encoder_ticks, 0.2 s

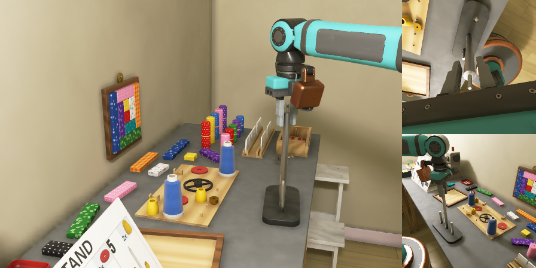R joints 21 -16 105 0 91 -165, 461 -155 257, 0 0 -100, -58 -81 0, 27. Base. Camera 30 867 572, 54 -78 -31, -82 -57 0
2289,1867,3239,2048,3088,165,27,0,0,2048

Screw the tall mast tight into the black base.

2288,1867,3239,2047,3088,158,27,0,0,2048
